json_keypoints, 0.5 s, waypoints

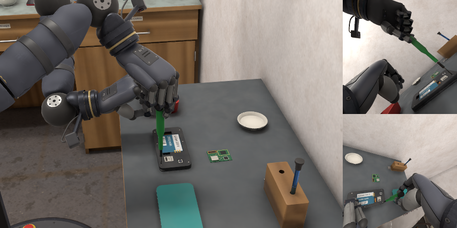R 437 -162 1024, 4 -1 -100, 91 -42 4, 2, tips 15 34 124, 16 58 125, 6 45 63, -10 43 56, -22 42 51. L 429 -50 955, 84 25 -49, -51 3 -86, 0, tips 21 -44 80, 18 -48 125, 6 -43 74, -10 -40 67, -22 -39 60. Base. Camera 509 -868 1489, -6 83 -56, 100 7 -1
{"right": {"points": [432.5, -161.1, 1143.6, 426.8, -157.7, 1023.2, 446.9, -167.1, 1024.1], "thumb": [14.6, 34.1, 123.8], "index": [15.8, 57.8, 125.4], "middle": [6.4, 44.8, 63.1], "ring": [-10.3, 43.3, 56.0], "little": [-22.1, 41.6, 50.6]}, "left": {"points": [328.2, -79.2, 1013.6, 423.5, -49.4, 946.3, 433.7, -50.0, 963.5], "thumb": [20.9, -44.3, 80.4], "index": [17.6, -47.9, 124.6], "middle": [6.0, -43.4, 74.3], "ring": [-10.1, -39.8, 66.6], "little": [-22.3, -38.7, 59.9]}, "base": [0.0, 0.0, 0.000]}

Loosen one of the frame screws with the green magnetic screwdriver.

{"right": {"points": [432.7, -161.4, 1144.6, 428.1, -158.5, 1024.3, 446.2, -167.0, 1025.1], "thumb": [20.6, 62.2, 111.8], "index": [20.9, 30.6, 112.3], "middle": [6.3, 44.3, 63.7], "ring": [-10.6, 42.7, 55.8], "little": [-21.7, 41.6, 50.5]}, "left": {"thumb": [21.0, -44.0, 79.8], "index": [17.2, -47.6, 124.3], "middle": [6.0, -43.2, 74.8], "ring": [-10.1, -39.9, 66.5], "little": [-22.1, -38.9, 60.0]}, "base": [0.2, 0.0, 0.000]}
